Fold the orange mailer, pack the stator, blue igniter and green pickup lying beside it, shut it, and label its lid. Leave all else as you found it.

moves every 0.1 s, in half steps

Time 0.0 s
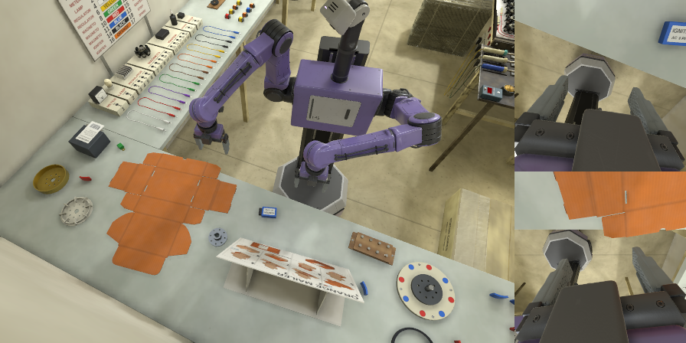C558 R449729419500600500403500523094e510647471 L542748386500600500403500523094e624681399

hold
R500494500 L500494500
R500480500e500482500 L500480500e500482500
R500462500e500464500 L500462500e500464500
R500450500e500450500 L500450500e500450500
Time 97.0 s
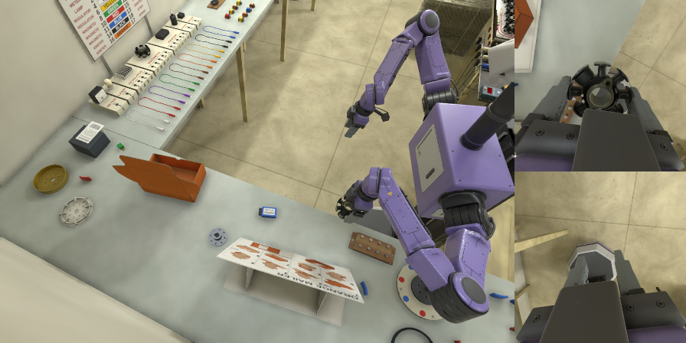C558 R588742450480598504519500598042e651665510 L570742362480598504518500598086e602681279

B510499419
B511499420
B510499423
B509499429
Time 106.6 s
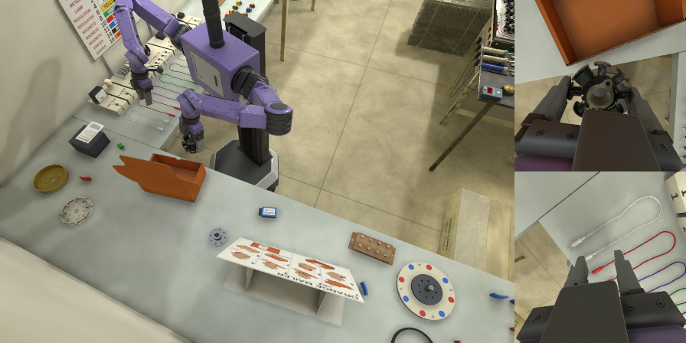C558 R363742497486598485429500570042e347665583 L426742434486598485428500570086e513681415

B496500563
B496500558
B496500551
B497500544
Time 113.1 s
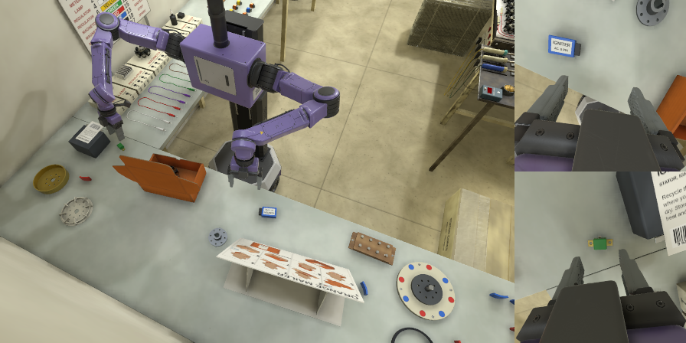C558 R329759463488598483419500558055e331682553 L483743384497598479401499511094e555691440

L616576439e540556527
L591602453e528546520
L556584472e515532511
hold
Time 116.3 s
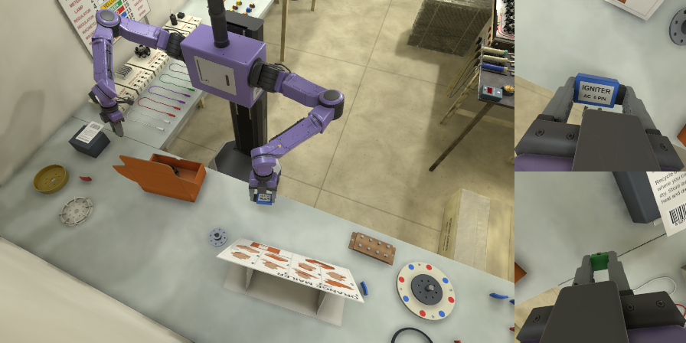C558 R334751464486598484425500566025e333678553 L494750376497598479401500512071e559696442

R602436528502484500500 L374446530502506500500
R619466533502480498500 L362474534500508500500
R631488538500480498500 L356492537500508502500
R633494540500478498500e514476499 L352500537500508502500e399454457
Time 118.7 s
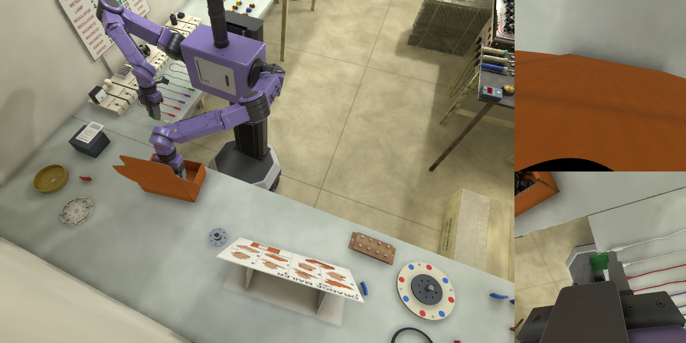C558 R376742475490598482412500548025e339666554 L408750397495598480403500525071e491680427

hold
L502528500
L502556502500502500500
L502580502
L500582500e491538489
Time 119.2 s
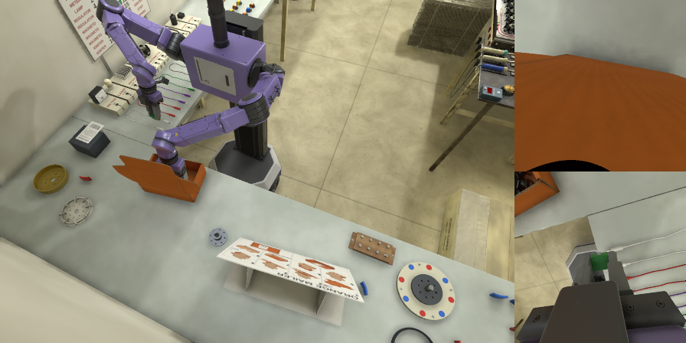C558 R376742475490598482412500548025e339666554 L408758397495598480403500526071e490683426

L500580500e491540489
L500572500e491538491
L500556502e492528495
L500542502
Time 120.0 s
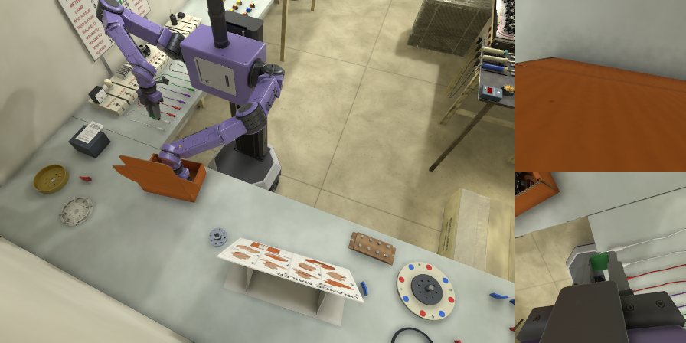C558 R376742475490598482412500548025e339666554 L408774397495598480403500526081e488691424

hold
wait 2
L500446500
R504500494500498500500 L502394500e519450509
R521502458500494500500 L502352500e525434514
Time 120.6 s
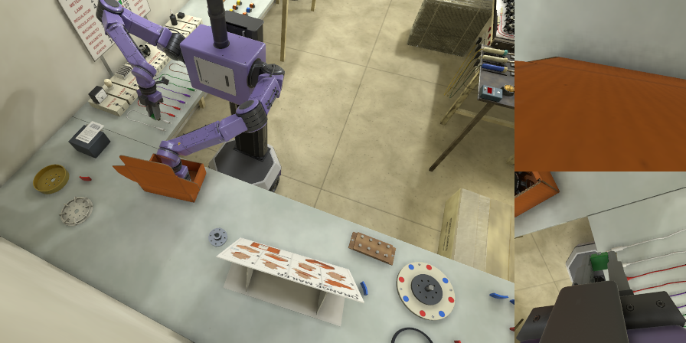C558 R376742475490598482412500548025e339666554 L408766397495598480403500526081e489687425

R544506416500490500500 L510354505e529438516
R563508381500488500500 L544386519500502500500e557442512
R570506368498486498500 L585426532500504500500e595450509
R572502366498486498500 L620462547500508500500e627464507
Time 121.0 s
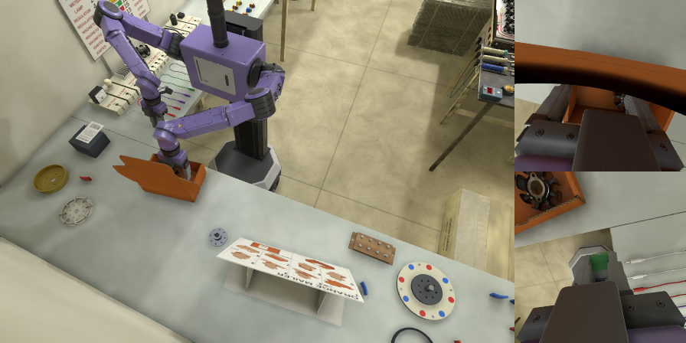C558 R385743457491598483409499542025e347661533 L414745400494598480404500527081e499676427

R571498372498484498500 L637484558500510500500e641482511
R569498373496484498500 L641496564502510498500e646498517
R569500371496486498500 L641502564502508498500e644512525
R566502369498486498500 L641502562502508498500e647524535
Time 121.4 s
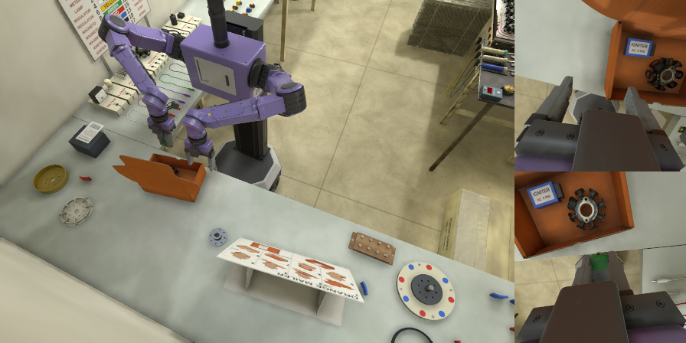C558 R397743434493598481406500533025e357663512 L438743410492598479406500533081e525675430

R567508371498486500500 L643502561502508498500e650540547
R565526377498488500500 L643496561502508498500e649560559
R560544391498492500500 L633492560502508498500
R541538427 L591494543
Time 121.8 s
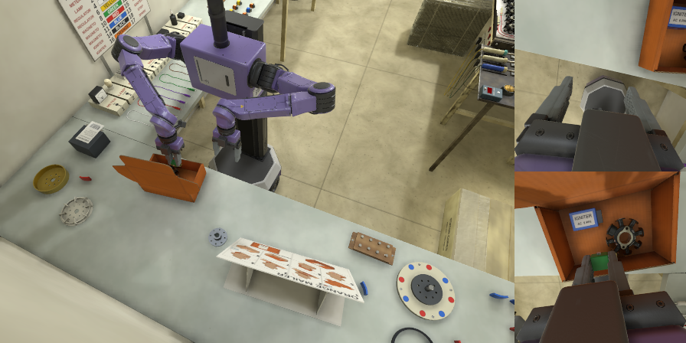C558 R408747412494598481404499527025e371673494 L464742420491598480407499537081e552684439

hold
R501504490
R494502500498500498500
R496500500
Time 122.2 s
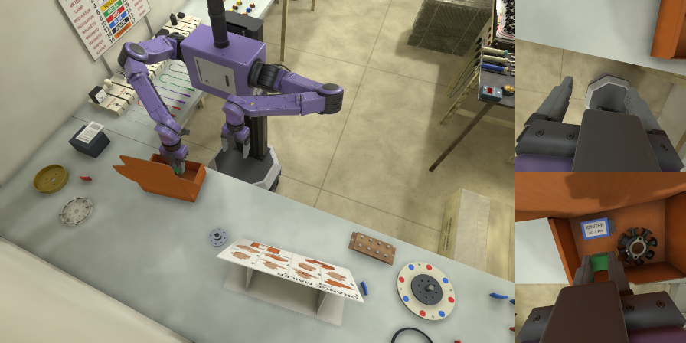C558 R410750408495598480403500526025e374676490 L469742423492598480408500539081e557689442

hold
hold
hold
hold
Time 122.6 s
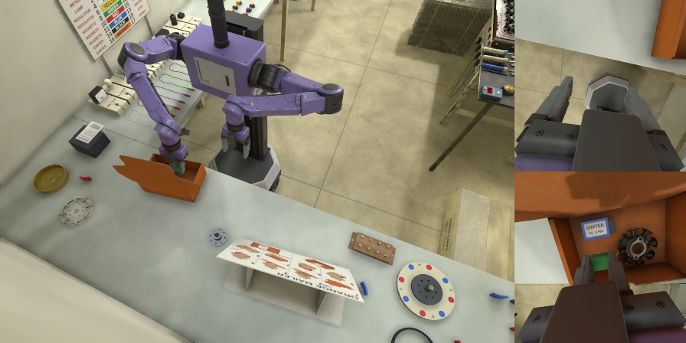C558 R411750408495598480403500526025e374676490 L469742423492598481408500538081e557688442

R500500500
hold
hold
hold
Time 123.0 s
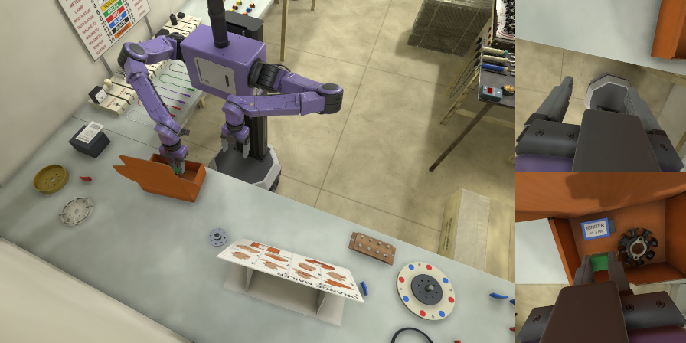C558 R411750408495598480403500526025e374676490 L469742423492598481408500538081e557688442

R500498502
hold
R498514502
R498544500
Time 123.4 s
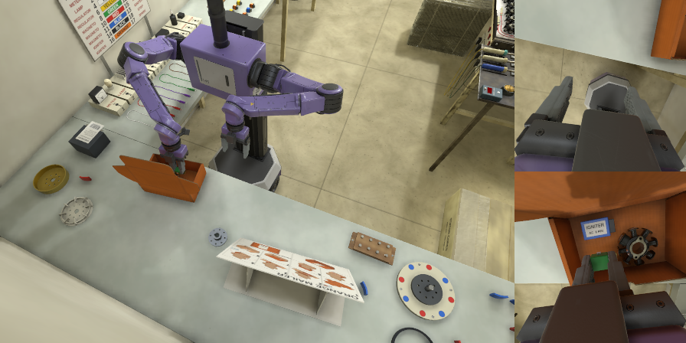C558 R411750408495598480403500526025e374676490 L469742423492598481408500538081e557688442

R498570500e497530486
R500582500e497538484 L500500500
R498580500
R500576500
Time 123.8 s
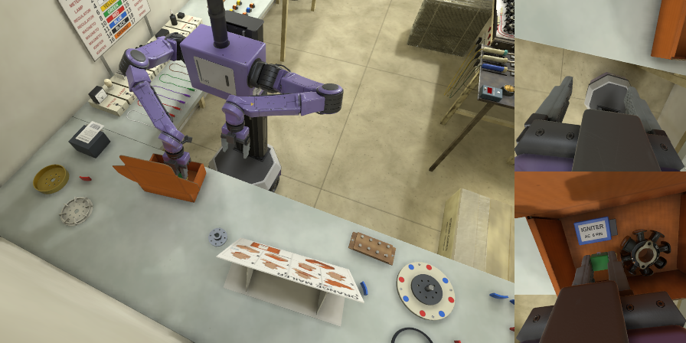C558 R410763408495598480403500526025e374682488 L469742423492598481408500538081e557688442

R500564500
R500552502
R500532502
R500516500
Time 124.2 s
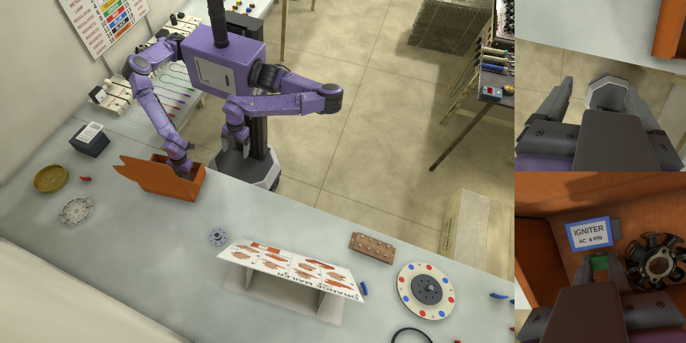C558 R410773408495598480403500526025e375686486 L469742423492598481408500538081e557688442

R500504500500500500510
hold
hold
hold
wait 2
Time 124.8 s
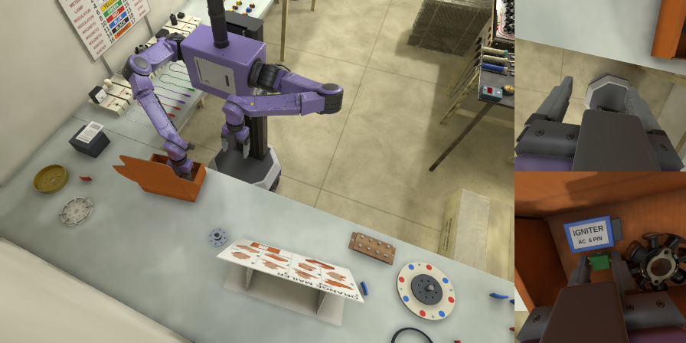C558 R410774408495598480403500526035e375686486 L469742423492598481408500538081e557688442

R500454500e493482509 L481488491487512493500
R500410500e489460519 L462476481477522484500
R498376500e490444527 L446468476468530476500
R492374505e492446527 L440466476466532476500
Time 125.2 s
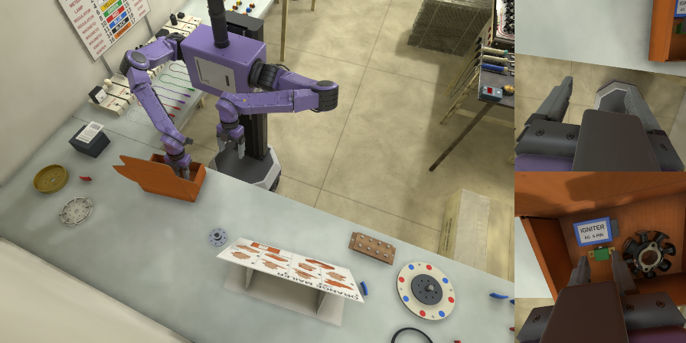C558 R411761408495598480403500526035e374681488 L464739420497596471413512547081e549680439

R471384512e479448536 L440464474464532477500
R446400522e461454543 L444464474464534477500
R418424532e440462555 L442464474464534477500
R397444540500498500540e428472562 L440464474466534476513
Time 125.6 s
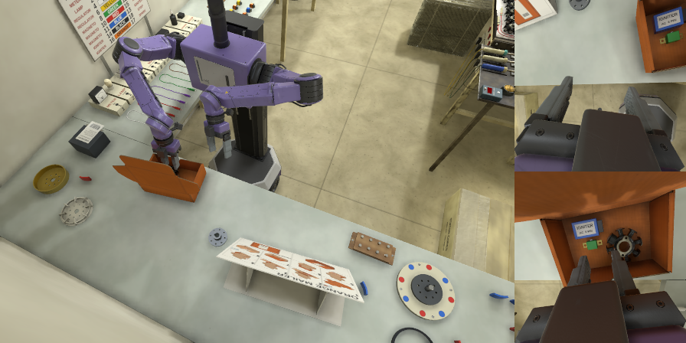C558 R403743411495598480403500526035e368672496 L454732416503587450427536559081e534670436

R387456545500498500540e427480566 L438464475466532478500
R385462541500492502540e431490563 L440464474464532479500
R390466524499472510518e438504551 L440462476464532479500
R394474502499448516500 L440462476464532477500
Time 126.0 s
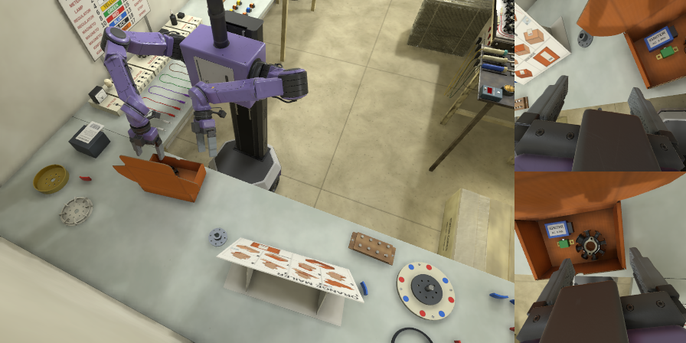C558 R383735418495598478402499520086e355670507 L442726411502574432446558561094e521664436

R406482483498430522500 L440462476466532476500e442488498
R418488470496420524500 L438464475466532476500e448496496
R427490465496418524500 L438462475466532476500
R433490463496418524500 L438462477464534477500
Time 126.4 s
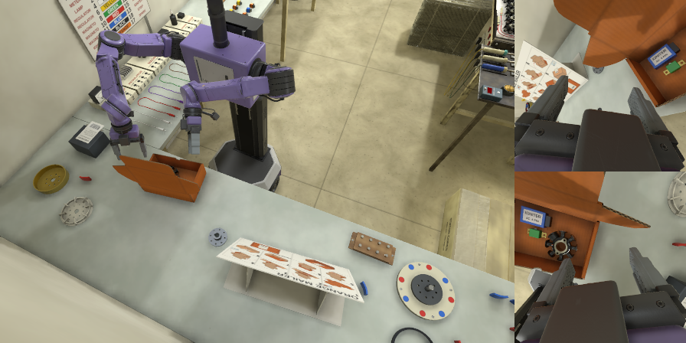C558 R367732414493596473405486474086e348676509 L431719407497558418468577555094e511662435

R435490465496418524500 L436462479464534477500
R433490465494416525500e482540497 L434464477466534478500
R433490465494416525500e484542495 L433470467468530480500
R433492463494416525500e489542491 L435476459471528482500
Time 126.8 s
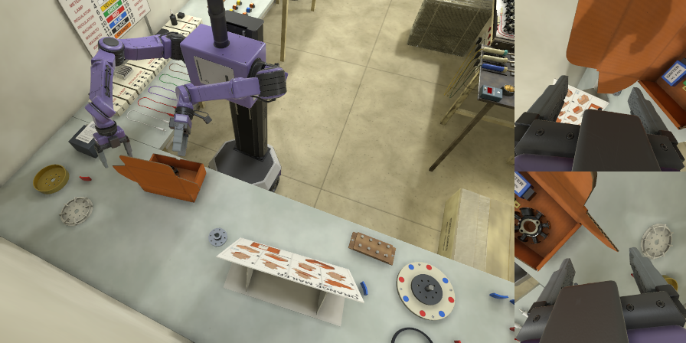C558 R355730408494594467433472431086e346683509 L420712403487540409490590542094e504663435

R439492458494418525500e499538482 L438488448475524484500
R446496452494418525500e512534469 L446496442479518488500
R467502428494422525500e542536441 L449502440483516489500
R487512413496430522500e574540418 L453506441485514491500
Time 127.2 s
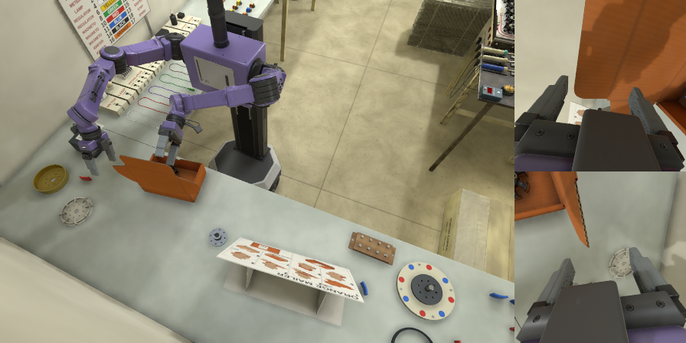C558 R345729399498593462479463410086e348689503 L409711393479529407503596529094e499668432

R505512429497454514500e569528433 L469506458
L486504479
L498500496
R500496502
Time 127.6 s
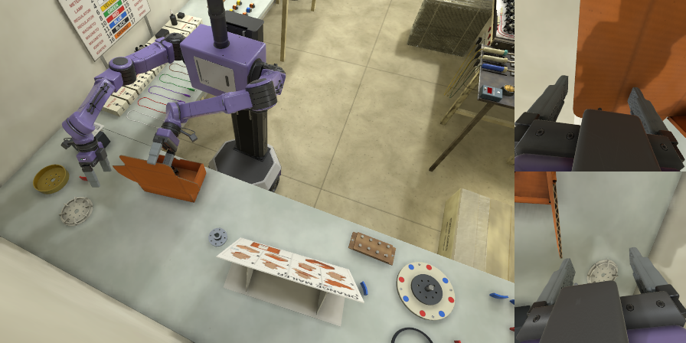C558 R345731390501592462500462408086e357693494 L405712387475526407507597525094e497670431

hold
hold
hold
hold
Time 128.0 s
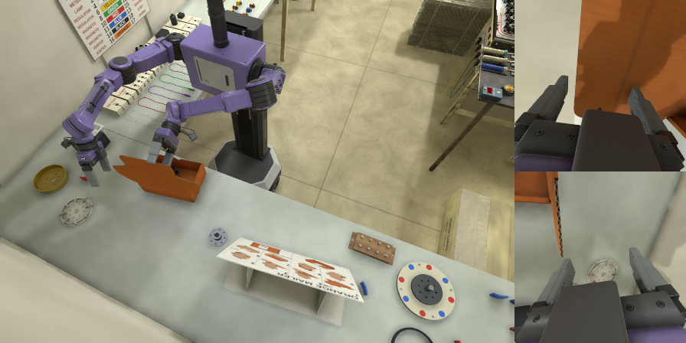C558 R345731390500592461500461408086e356693494 L405712388475526407506597525094e497670431

hold
L502498502
L502500500
hold
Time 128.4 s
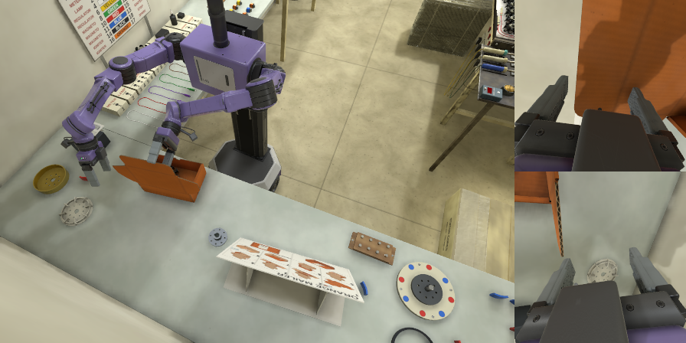C558 R345731390500592461500461408086e356693494 L405712388475526407506597525094e497670431

hold
hold
hold
L500510504
L500520506
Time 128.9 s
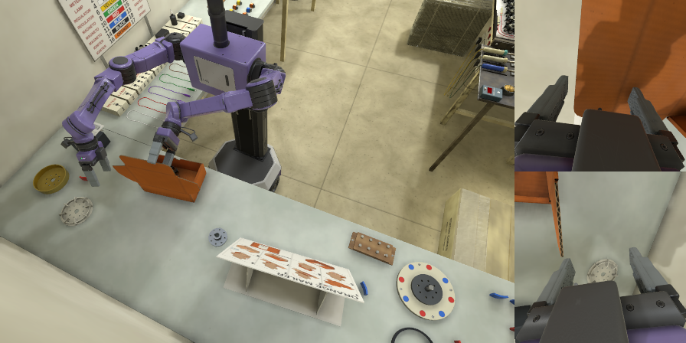C558 R345731390500592461500461408086e356693494 L405712388475526407506597525094e497670431

L501524512
L503518518
L506512526e500504498
L509516533
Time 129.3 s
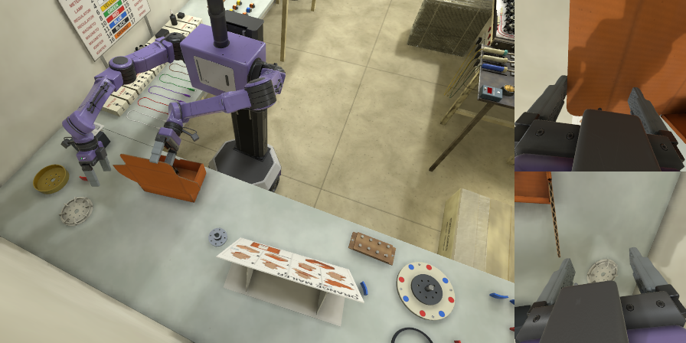C558 R345731390500592461500461408086e357693494 L405714391475525406506597524094e496670431

L511520537
L511524541
L511532543
L511542543
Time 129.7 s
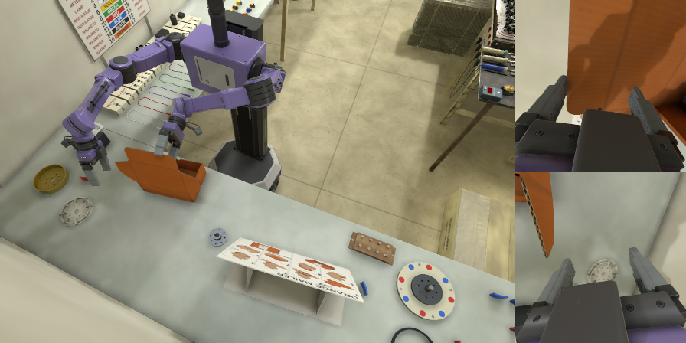C558 R345731391500592461500461408086e357693494 L407715399475523406505597522094e495669432

L511554539e486508499
L511564535e484514495
R497504492500500500500 L508570527
L506560522
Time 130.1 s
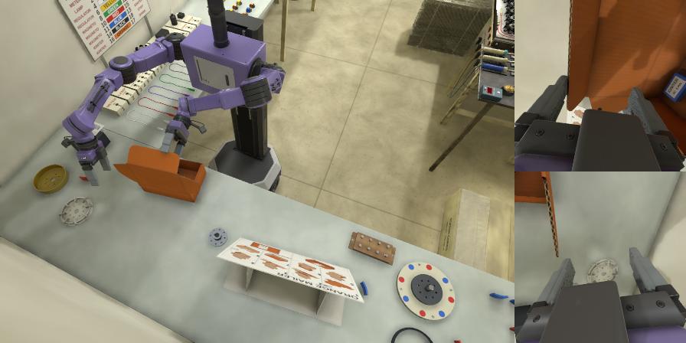C558 R345731390500592461500461408086e357693494 L409724406475524406506597523094e492670432

R500500500 L505556518
L503552512
L502550502e483524491
L500548494
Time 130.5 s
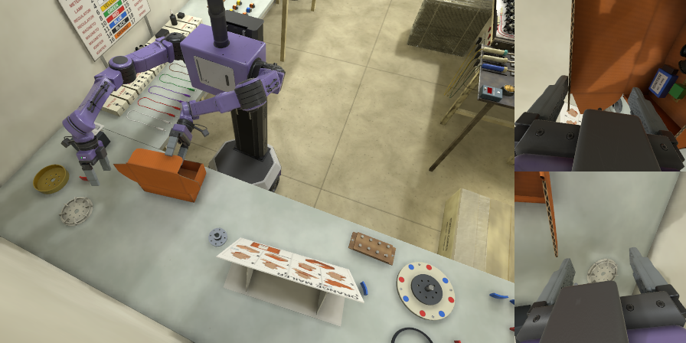C558 R345731391500592461500461408086e356693494 L410732409475525406506597524094e488672432

L497544490
L497540488
L497532488
L497526488
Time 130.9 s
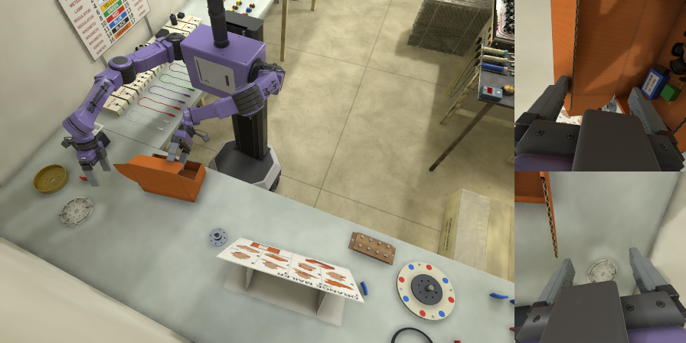C558 R345731390500592461500461408086e356693494 L410739407475525406506597524094e485676431

hold
L500510494
L500504498
hold
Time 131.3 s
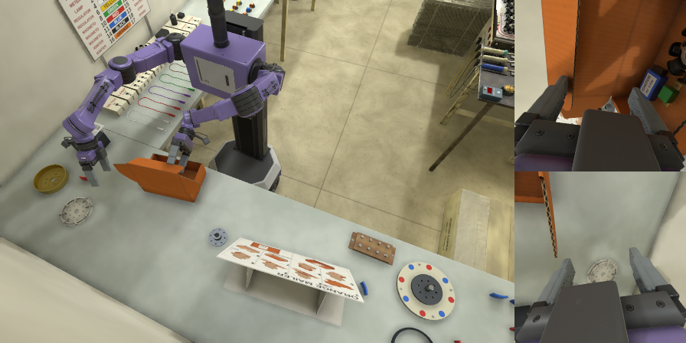C558 R345731390500592461500461408086e356693494 L409741406475525406506597525094e485677430

hold
L511466517504502498500e524480502
L525432536506502498500e547458509
L544412551510504495500e573442513
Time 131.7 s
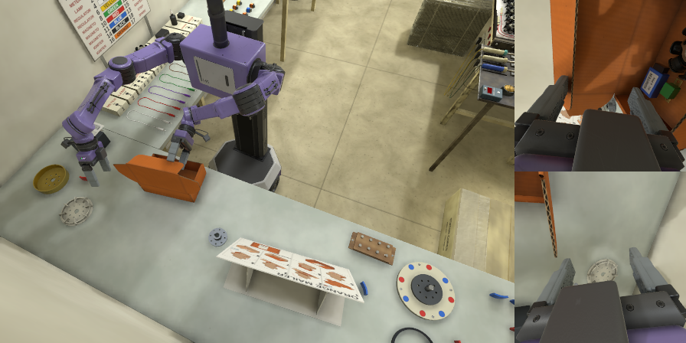C558 R345731390500592461500461408086e356693494 L411736408475527407507596526094e488674431

L562418550516504493500e591448511
L574432527525506490500e627468503
L580448494533508487500e654498494
L575472452537512485500e664534490
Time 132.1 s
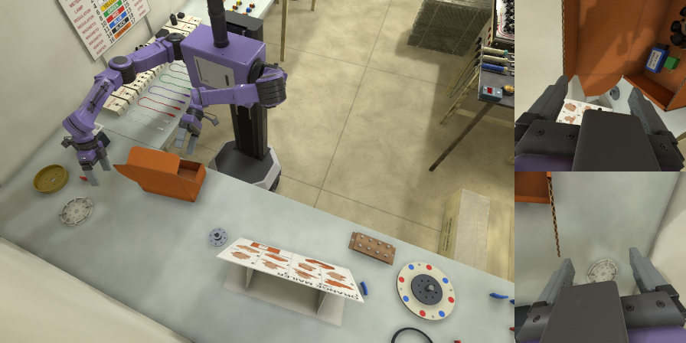C558 R345731391500592461500461408086e356693494 L423724414473541413514591539094e508668431

L566492423539514485500e650556493
L559506405539514485500e626566499
L557508401541512485492
L557508401539512483500
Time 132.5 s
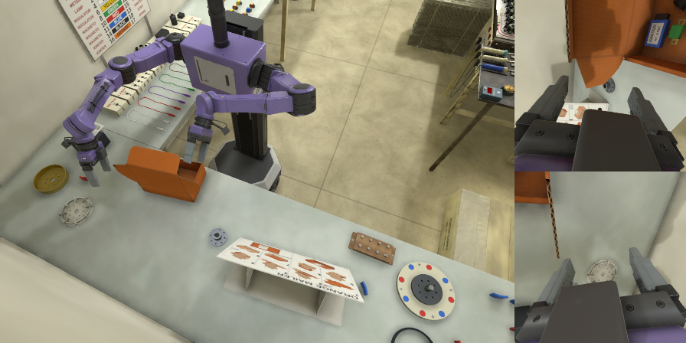C558 R345731390500592461500461408086e356693494 L434723398472564428526577558086e532678431

L555508402539514483500
L543514401539514483500
L524518398537512485500e485520485
L496528398533510487500
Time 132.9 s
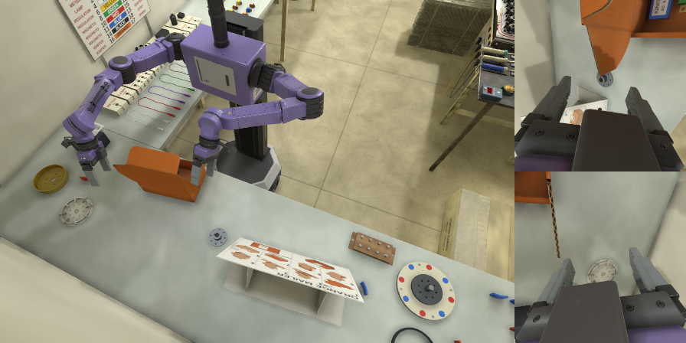C558 R345731390500592461500461408086e356693494 L442726380474582448538558572086e537683431

L477532403525510490500
L473524436516506493500
L486512469
hold
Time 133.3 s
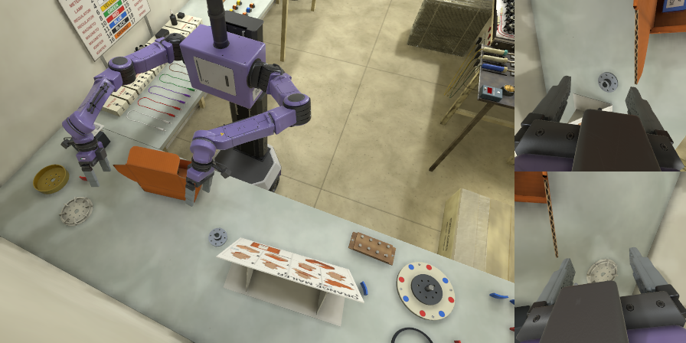C558 R345731390500592461500461408086e356693494 L438730367477589460544546577086e527684426

hold
hold
hold
hold
